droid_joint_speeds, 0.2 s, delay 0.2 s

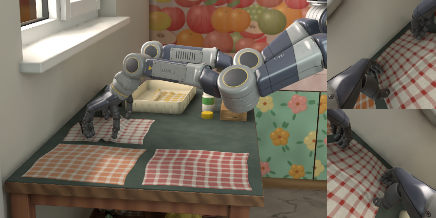R joints -24 67 46 38 -35 -57 -11, 735 -87 799, 1 0 -100, 99 11 1, 52, tips 15 13 125, 21 80 125, 4 80 126, -12 81 122, -28 83 110. L joints 9 69 -56 39 40 -57 19, 735 106 799, 1 0 -100, -99 13 -1, 52, tips 15 -13 124, 21 -80 125, 4 -81 125, -13 -81 122, -28 -82 109. Torso joints 479. Base. Camera 370 1571 1278, 12 -96 -26, -99 -13 0

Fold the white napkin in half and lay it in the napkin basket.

[-0.01, -0.01, 0.00, 0.03, 0.01, -0.01, -0.01, 0.46, 0.000, 0.000, 0.000, 0.000, 0.000, 0.000, 0.000, 0.000, 0.000, 0.000, 0.000, 0.000, 0.000, 0.000, 0.000, 0.00, -0.01, 0.00, 0.01, -0.01, 0.00, 0.01, 0.46, 0.000, 0.000, 0.000, 0.000, 0.000, 0.000, 0.000, 0.000, 0.000, 0.000, 0.000, 0.000, 0.000, 0.000, 0.000, 0.000, 0.000, 0.000, 0.00]
